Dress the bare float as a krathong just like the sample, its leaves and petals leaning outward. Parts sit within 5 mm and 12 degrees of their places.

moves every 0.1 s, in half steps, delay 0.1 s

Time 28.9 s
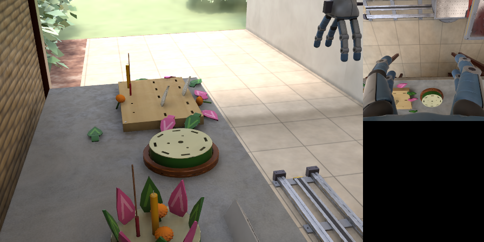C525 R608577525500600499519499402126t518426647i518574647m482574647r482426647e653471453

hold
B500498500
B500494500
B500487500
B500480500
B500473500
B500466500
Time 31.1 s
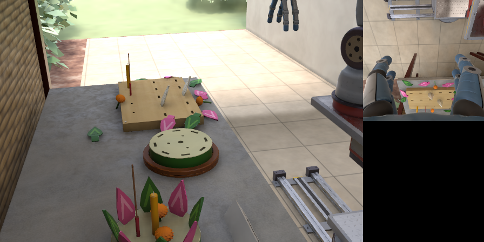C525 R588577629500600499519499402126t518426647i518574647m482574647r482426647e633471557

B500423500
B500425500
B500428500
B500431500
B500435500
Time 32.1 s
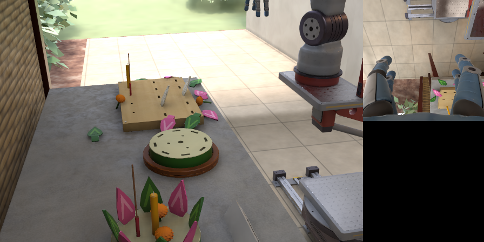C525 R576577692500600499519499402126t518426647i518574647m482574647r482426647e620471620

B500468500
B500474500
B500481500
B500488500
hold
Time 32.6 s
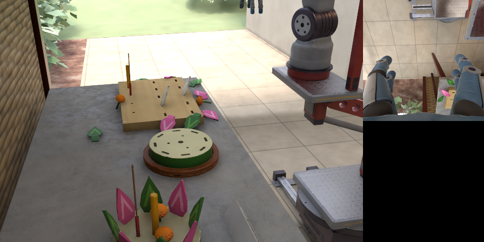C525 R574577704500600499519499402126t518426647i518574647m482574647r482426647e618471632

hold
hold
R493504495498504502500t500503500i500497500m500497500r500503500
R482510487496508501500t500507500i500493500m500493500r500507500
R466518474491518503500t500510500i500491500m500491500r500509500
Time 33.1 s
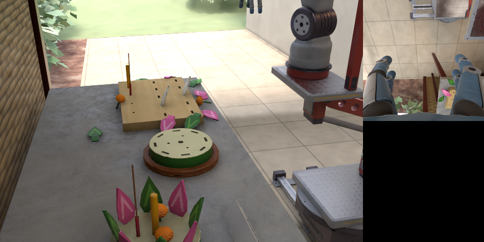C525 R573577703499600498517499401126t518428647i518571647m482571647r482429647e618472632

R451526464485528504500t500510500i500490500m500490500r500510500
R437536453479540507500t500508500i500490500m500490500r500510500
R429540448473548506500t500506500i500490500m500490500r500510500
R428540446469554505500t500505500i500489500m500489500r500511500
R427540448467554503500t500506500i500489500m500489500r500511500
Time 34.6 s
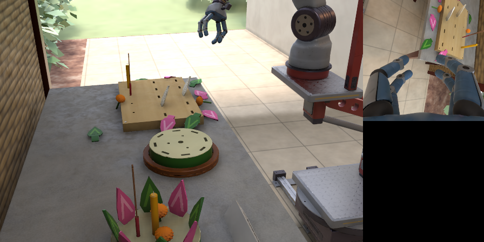C525 R525603668473575440416450476053t518464647i518533647m482533647r482467647e585485663

R433538453453540476500t500503500i500500499m500500499r500500499
R433538451452538474500i500502500m500502500r500498500
R429542448452534472500i500504501m500504501r500496501
R427542448454532470500
R429542448456528473500
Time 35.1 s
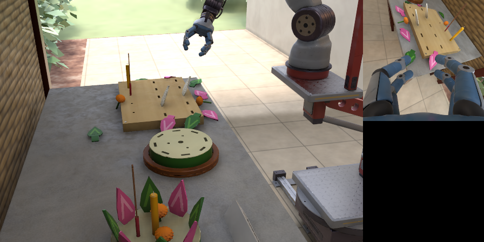C525 R508612655465554423407471522050t518467647i518533646m482533646r482467646e566499672

R435536451461522476500
R444532459469516481500
R453526464476512486500
R467518477483508491500
R480510485491506494500
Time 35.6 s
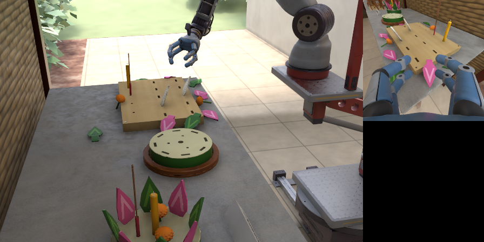C525 R492620644461537416409498541050t518467647i518533647m482533647r482467647e553512673

R491504494
hold
R500500500500500500500
hold
R500500500
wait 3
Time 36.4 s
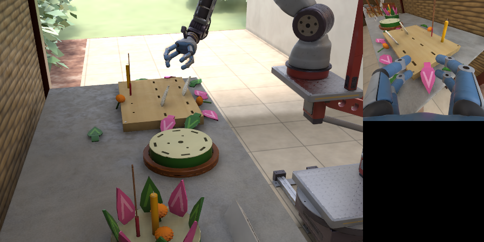C525 R491620643460536416409500543050t518467647i518533647m482533647r482467647e552513673

R494506499501498496500
R488512498501496494500
R480526499502494490500
R478538498502494490500
R484544499501496492500
R494540499
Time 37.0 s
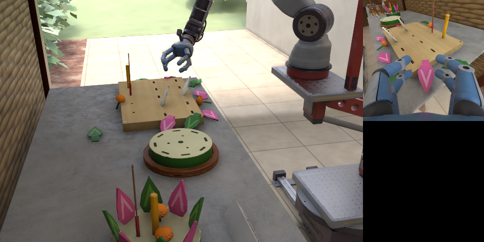C525 R487626643466539414408506539050t518467647i518533647m482533647r482467647e547519673

R500528500
R500518500
R500508500
hold
hold
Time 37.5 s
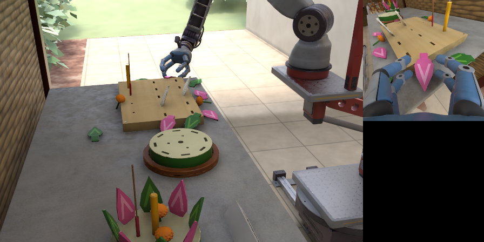C525 R487631643467540415408506539050t518467647i518533647m482533647r482467647e545522674

hold
Rm500489501r500511501
Rm500491502r500509502
Rm500491502r500509502
Rm500490501r500510501
Rm500489500r500511500
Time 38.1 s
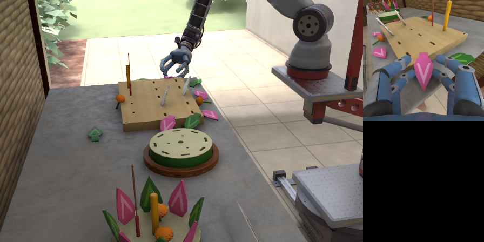C525 R487631643467540415408506539050t518467647i518533647m482527649r482474649e545522674

Rm500487499r500513499
Rm500487498r500513498
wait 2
R498490498
R498474498
R500446498502500502500m500486497
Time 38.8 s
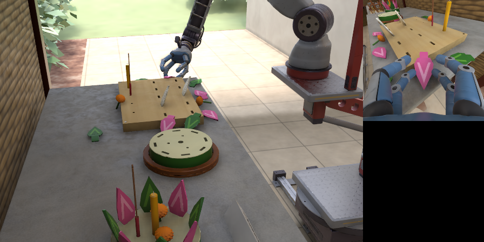C525 R487629642467540415408506539050t518467647i518533647m482526651r482475651e546520673

R501424496504500503500
R501414480511498508500m500487497r500513497
R499414457518496511500
R500420425528494517500
R498428398533492520500
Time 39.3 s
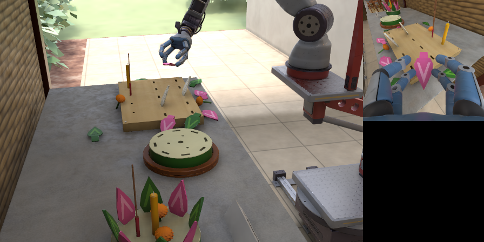C525 R487612637465546418407497538050t518467647i518533647m482526651r482475651e556502661

R499442378539488522500
R499454370541486523500
R499466366545486521500
R500474364547484522500
R500480364547482522500
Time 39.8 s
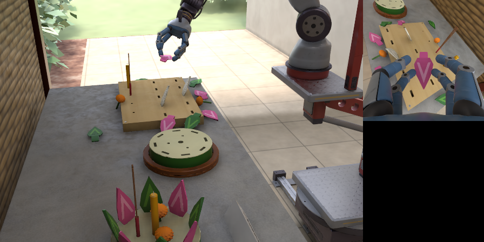C525 R486600607463566435407470521050t518467647i518533647m482526651r482475651e570485634

R499486366549480520500
R499492370550478518500
R500494374548478516500
R499498392542480513500
R498496409535484512500
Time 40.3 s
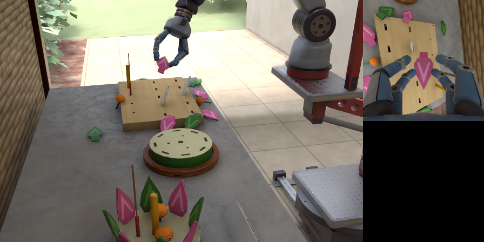C525 R485598573462584462413454484050t518467647i518533647m482526651r482475651e577482615

R498500423529486509500
R500502423529486507500
R501504421532484505500
R499502419532484505500
R498504413534484505500
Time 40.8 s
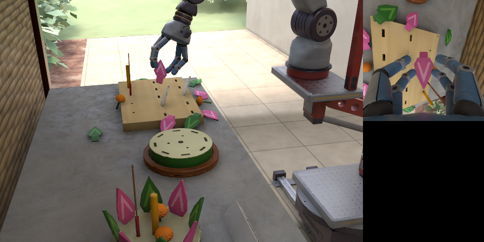C525 R485599555461589478419455463050t518467647i518533647m482526651r482475651e575485602

R497506394540480504500
R498512374546476503500
R497514366548476502500
R500516364546476501500
R499520366543478499500
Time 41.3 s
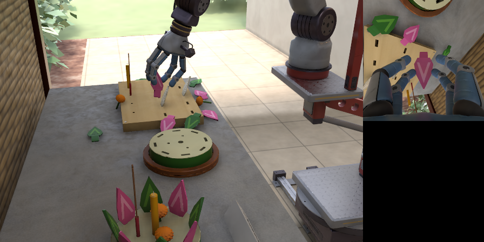C525 R483601524461592507431476432050t518467647i518533647m482526651r482475651e569499577

R501524370539478498500
R498526384533482497500
R499526403527486498500
R499528431518492499500
R499530453510494500500
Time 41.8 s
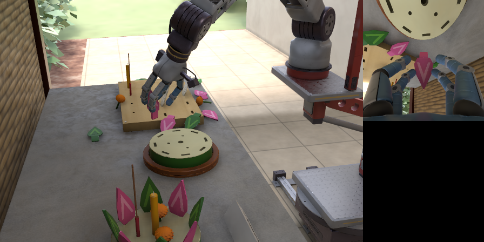C525 R483607499462589525440497420050t518467647i518533647m482526651r482475651e563526553

R498526477504496499500
R499522492
hold
hold
hold
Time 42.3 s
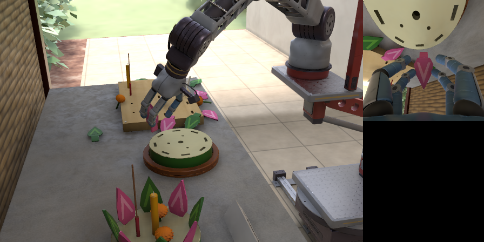C525 R483612495462588527442500418050t518467647i518533647m482526651r482475651e562532551

hold
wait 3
R504502501502498502500
R510502500502496502500
R520502499504494503500
R522500500504494503500
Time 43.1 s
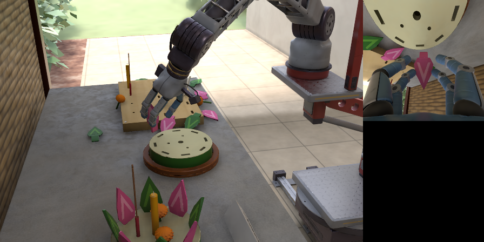C525 R484612495461588527444500417050t518467647i518533647m482526651r482475651e564530551

R520500501504494503500
R512500502
hold
hold
hold
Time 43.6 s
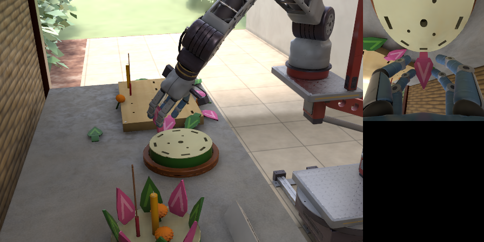C525 R487612495459587528446501416050t518467647i518533647m482526651r482475651e566527551

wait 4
R500502498
R503506496
R505510497
R505510497498502500500
R502510498
R500508500
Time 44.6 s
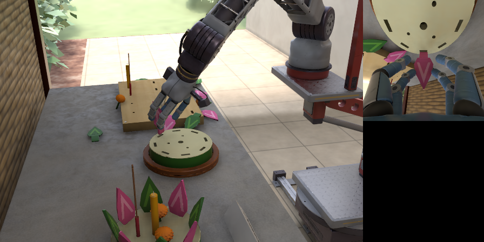C525 R488614495459587527446501416050t518467647i518533647m482526651r482475651e566528550

R497506504
R495504503
R496504501
R498508500
R500510500
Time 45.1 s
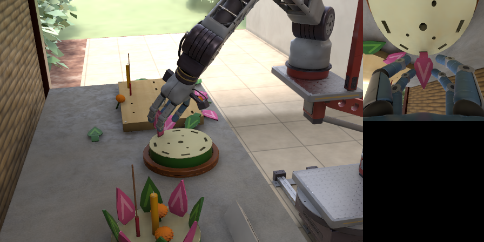C525 R487616495459587527446501416050t518467647i518533647m482526651r482475651e565529550

R500510500
R500510500
R500510500
R500510500
R500510500
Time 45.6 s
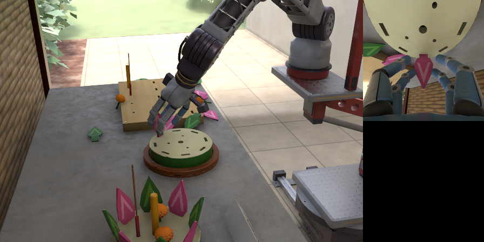C525 R487618495459587527445501416050t518467647i518533647m482526651r482475651e565530550

R500510500
R500510500
R500508500
hold
hold
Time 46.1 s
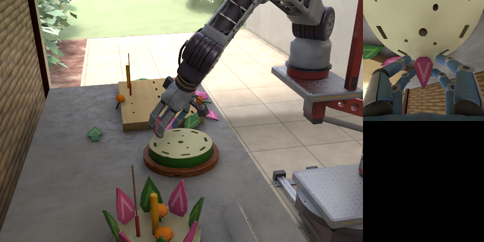C525 R487621495459587527445501416050t518467647i518533647m482526651r482475651e565531549

hold
Rm500506500r500494500
Rm500509500r500491500
Rm500510500r500490500
Rm500504499r500495499
Rm500501498r500499498
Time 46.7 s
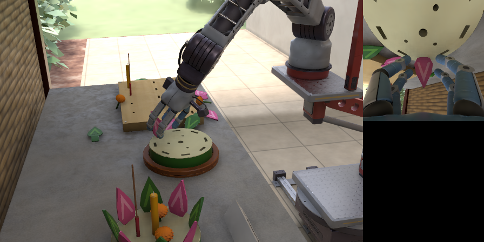C525 R487621495459587527445501416050t518467647i518533647m482533650r482466650e565531549

Rm500500498r500500498
Rm500500498r500501498
Rm500498498r500502498
Rr500502498
Rm500498499
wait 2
R500490500m500502500r500498500
R500476500
R498454502492502499500
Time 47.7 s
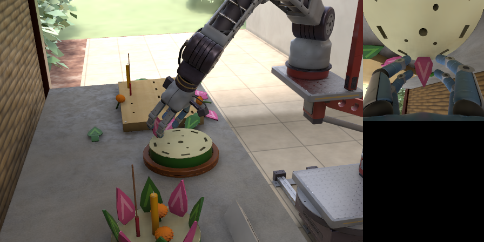C525 R487618495459587527445500416050t518467647i518533647m482532647r482467647e565530550

R491438503484506499500
R476430510472512500500
R459438516464516500500
R438450522454520499500
R423466526446522495500
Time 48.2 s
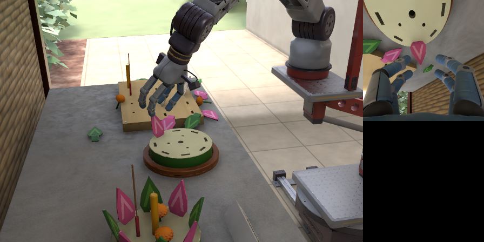C525 R480604497461591509437480425050t518467647i518533647m482533647r482467647e564518560

R414484529443524491500
R416494529441524489500
R417506527441524487500
R419512527441524487500
R419522525442522483500
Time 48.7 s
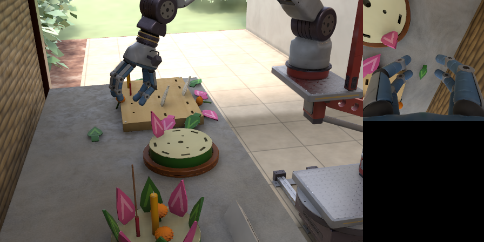C525 R458603504467589468419456461050t518467647i518533647m482533647r482467647e552515575

R421526528442522481500
R419534527443522479500
R421540526443520477500
R425548522449516478500
R436552520455512479500
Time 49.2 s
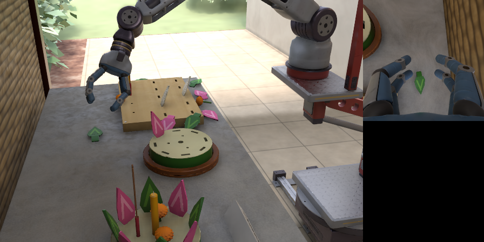C525 R440611509472573438408460494050t518467647i518533647m482533647r482467647e536528586

R453552513464508482500
R468550509474506488500
R483538503483504491500
R493526503489502494500
R498512500
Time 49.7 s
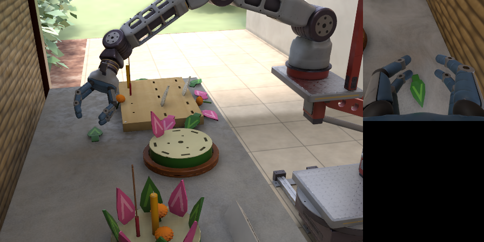C525 R433621511476561425405471506050t518467647i518533647m482533647r482467647e528542590

hold
hold
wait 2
R502506500
R502512500
R502522498500502500500
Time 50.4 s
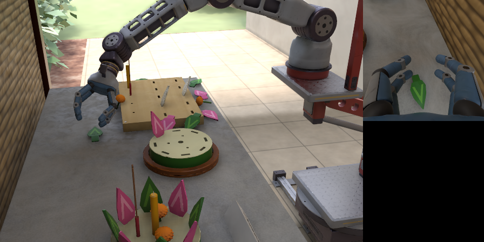C525 R433622511476561425405470506050t518467647i518533647m482533647r482467647e528543590

R502528498
R504534499
R502536500
R500534498
R498532500
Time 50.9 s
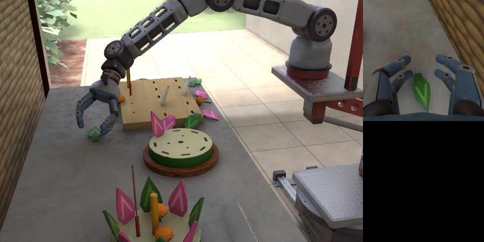C525 R434629511475561425405470507050t518467647i518533647m482533647r482467647e527547589

R494522497
R488512496
R481504491
R479502491
R481502491
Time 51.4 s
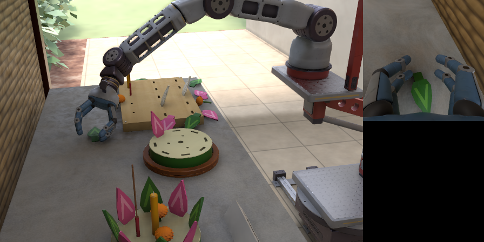C525 R431633510476561425405471507050t518467647i518533647m482533647r482467647e525553589

R487502494
hold
hold
hold
R500494500
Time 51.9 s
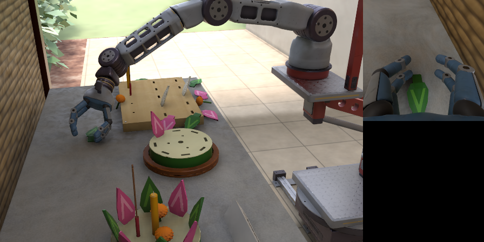C525 R429633509476561425405471507050t518467647i518533647m482533647r482467647e524556588

R500484500
R500468502501506496500
R499460504499512492500
R501462508497520483500
R502478512495526479500
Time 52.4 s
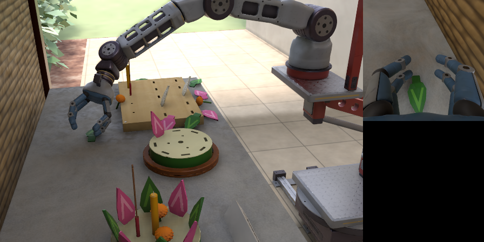C525 R429626510473562426404476515050t518467647i518533647m482533647r482467647e526550589

R503488517495528479500
R504492515497524483500
R502494512498516488500
R501496508499510492500
hold
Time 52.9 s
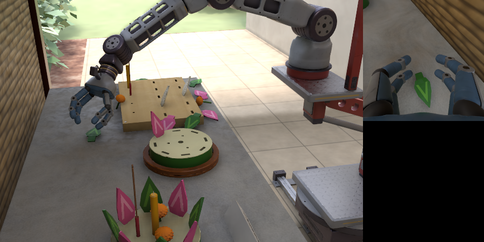C525 R429624513469564429406490532050t518467647i518533647m482533647r482467647e528543590

R502500502
hold
hold
hold
R500504498499500496500
R498508498496500489500
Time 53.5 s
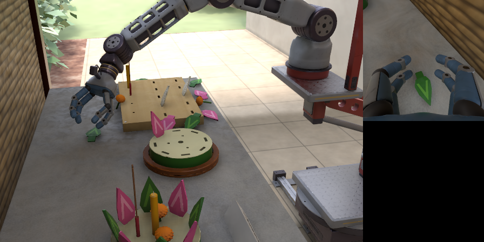C525 R429624513469564430406491533050t518467647i518533647m482533647r482467647e528543590

R498518498493500479500
R498526498492500474500
R498534498494500477500
R500536500494498485500
R500534500
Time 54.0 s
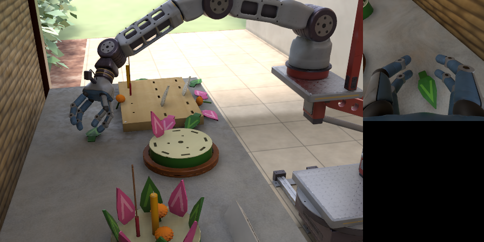C525 R429630513480564426406508533050t518467647i518533647m482533647r482467647e524555590

R502530500498500498500
R507518505
R515508510
R516502513
R513502508m500500499
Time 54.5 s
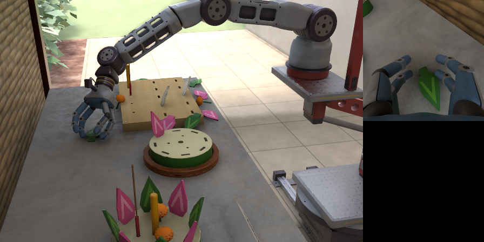C525 R432634514481564425406510532050t518467647i518533647m482533647r482467647e524554591

R507502505
hold
hold
hold
R500492500
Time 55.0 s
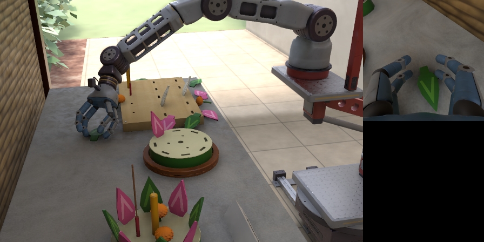C525 R433635515481564425406510532050t518467647i518533647m482533646r482467647e524553591

R500480500500498500500
R500460502498494502500
R499450506497486506500
R499452518494478509500
R499470530494472511500
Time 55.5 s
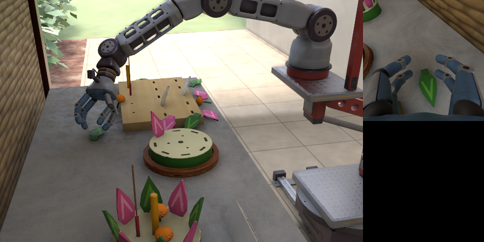C525 R433625517487561422403506522050t518467647i518533647m482533646r482467647e524550593

R500490538494472511500
R500500536492474511500
R501504529493482507500
R501508520495488503500
hold
